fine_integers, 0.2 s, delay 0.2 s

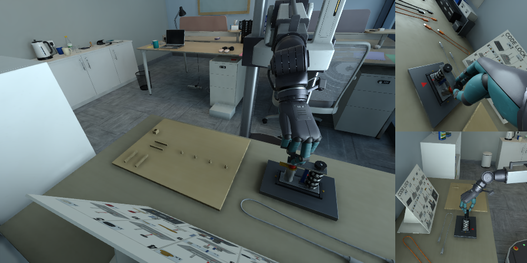R 721 139 113, 4 0 -100, 87 50 4, 17, tips 16 31 122, 24 64 123, 6 63 123, -8 29 69, -16 30 59. Base. Camera 1119 88 443, -70 -40 -59, -46 89 -6
72123,13912,11302,15539,26838,275,1715,1556,3119,12191,2386,6372,12303,634,6297,12314,-840,2851,6887,-1646,3034,5885,0,0,0

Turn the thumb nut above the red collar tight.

72140,13991,11305,24905,18355,-97,234,1597,4298,11797,2254,5678,12093,640,5563,12058,-836,2821,6382,-1647,3143,5693,7,-11,-3
